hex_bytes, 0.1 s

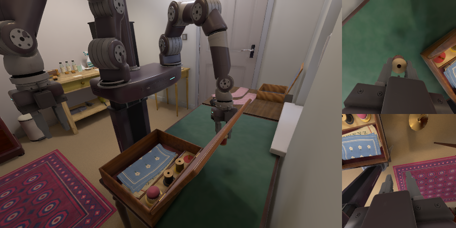R -331 217 354, 0 100 1, -61 0 -80, 34. L 202 405 539, 1 98 -22, -100 -1 -8, 33. Base. Camera 1269, -3 47 88, 100 6 0

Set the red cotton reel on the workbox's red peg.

800800800800800800A417BD8797C88397D172BC17800800800
